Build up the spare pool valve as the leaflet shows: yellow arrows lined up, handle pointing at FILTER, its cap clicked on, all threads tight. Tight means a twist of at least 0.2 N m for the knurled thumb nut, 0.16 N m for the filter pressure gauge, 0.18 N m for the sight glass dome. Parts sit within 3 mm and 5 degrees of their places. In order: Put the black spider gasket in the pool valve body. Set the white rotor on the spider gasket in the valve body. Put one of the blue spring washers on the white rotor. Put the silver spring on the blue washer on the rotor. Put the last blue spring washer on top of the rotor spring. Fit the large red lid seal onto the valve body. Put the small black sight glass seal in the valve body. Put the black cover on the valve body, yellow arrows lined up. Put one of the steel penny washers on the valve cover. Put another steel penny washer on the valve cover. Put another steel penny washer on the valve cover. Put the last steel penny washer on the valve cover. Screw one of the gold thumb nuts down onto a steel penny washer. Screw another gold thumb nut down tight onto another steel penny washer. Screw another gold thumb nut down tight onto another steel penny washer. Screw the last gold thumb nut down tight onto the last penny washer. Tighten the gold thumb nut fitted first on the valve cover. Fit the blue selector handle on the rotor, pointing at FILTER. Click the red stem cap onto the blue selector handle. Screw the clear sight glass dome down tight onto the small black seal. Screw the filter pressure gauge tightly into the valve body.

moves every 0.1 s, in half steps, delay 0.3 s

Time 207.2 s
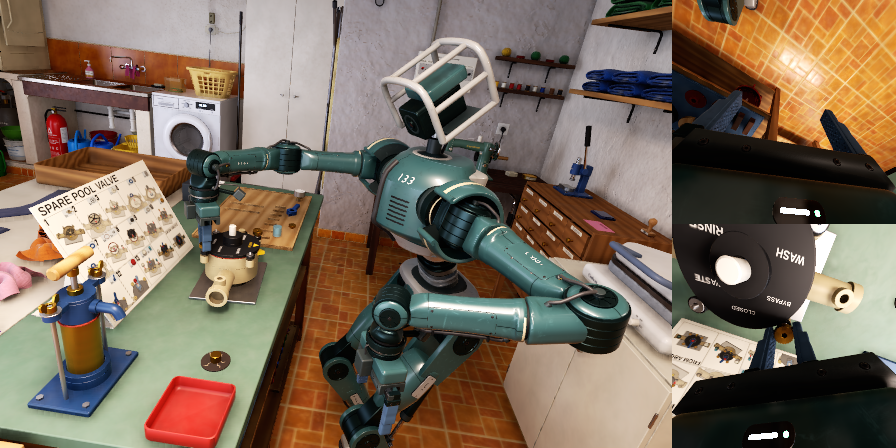C522 R432623482501600500551500414025e473576544 L537650392500600501527501404110e609581377

R502502500502614498500
R502502500502620500500
R502502500502624500500
R502502500502622500500
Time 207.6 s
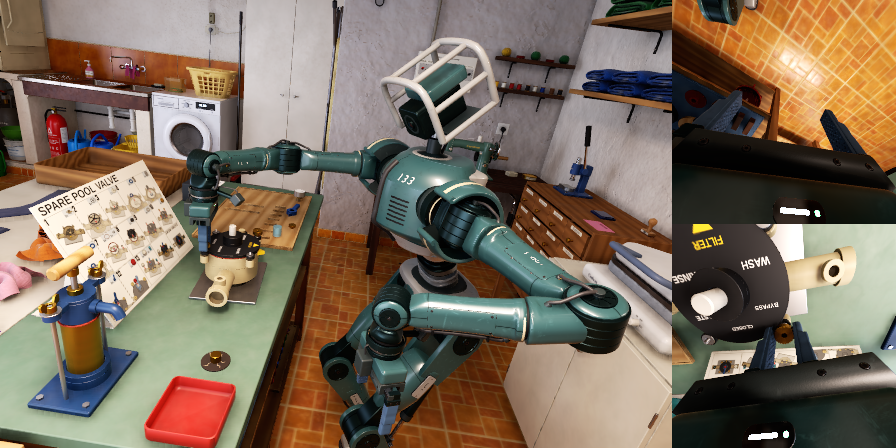C522 R432623482501600500498500400025e473576544 L537650392500600501527500404110e609581377

R502502500502624500500
R500502500502622500500
R500502500502620498500
R500502500500622498500
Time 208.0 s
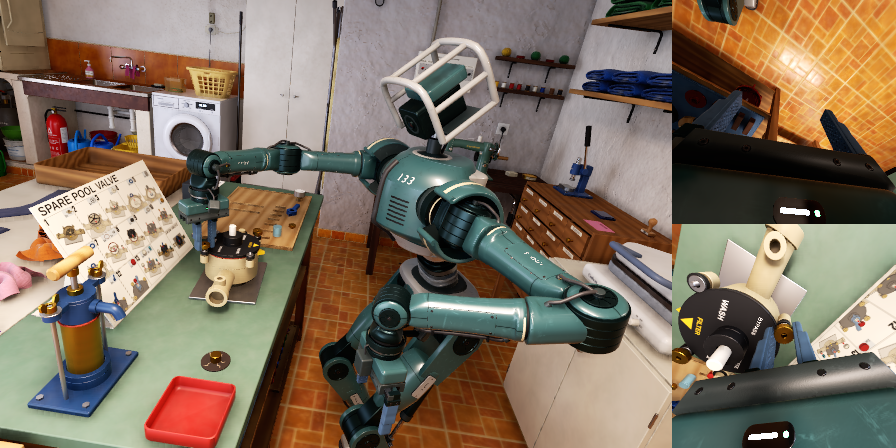C522 R432623482501600500421501439025e474576544 L537650392500600501527500404110e609581377

R500502500502622500500
R500502500502622500500
R500502500502624500500
R500502500500622500500
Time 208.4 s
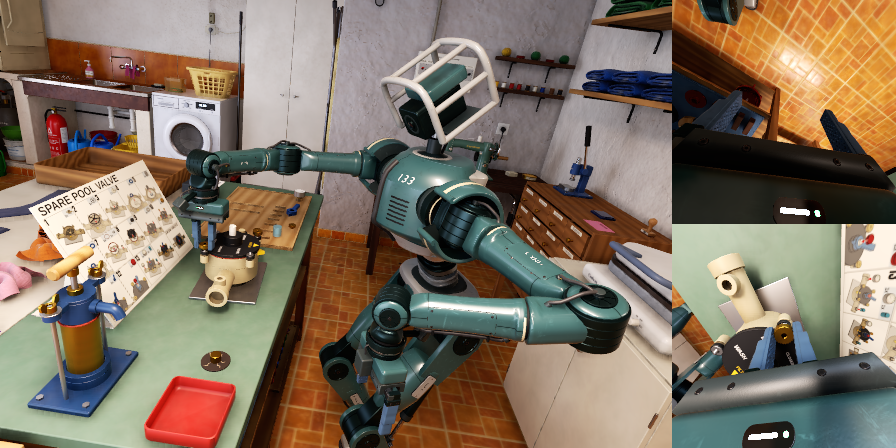C522 R432624482501600500402501522025e474577543 L537650392500600501527500404110e609581377

R500502502502622500500
R500502502502622500500
R500502502502622500500
R500502502502622500500
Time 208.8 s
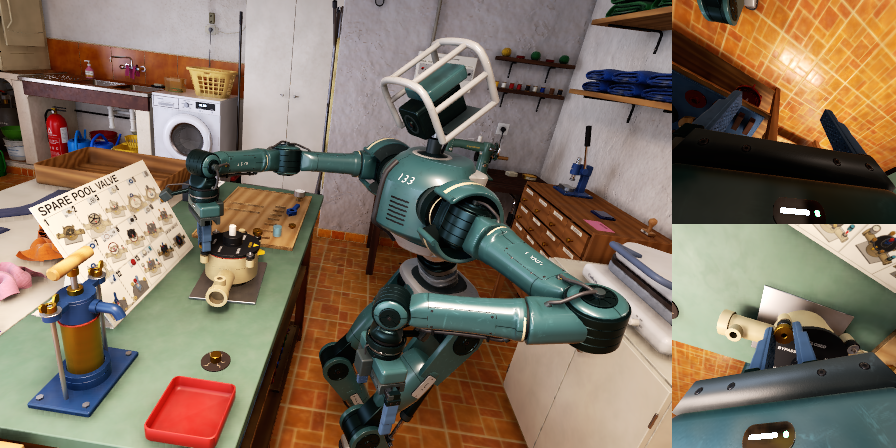C522 R432624482501600500455501589025e474577543 L537650392500600501527500404110e609581377

R502502502502622500500
R502502502502622500500
R502502502502622498500
R502502502502622498500
